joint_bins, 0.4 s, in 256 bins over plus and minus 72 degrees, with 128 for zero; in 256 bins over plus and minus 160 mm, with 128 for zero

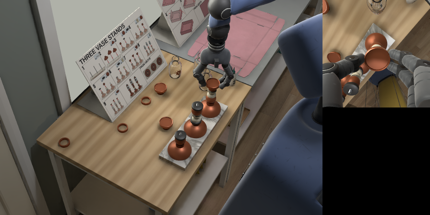R joints 110 53 -117 125 -75 3 -71, 609 -310 183, -1 -2 -100, -64 -77 2, 47, tips 0 -35 177, 15 35 178, -15 35 178. Torso joints 768. Base. Camera -178 660 1399, 50 -45 -74, -66 -75 1

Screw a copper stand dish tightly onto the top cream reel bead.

126 129 131 127 126 129 200 55 128 128 128 128 128 128 128 128 128 128 128 128 128
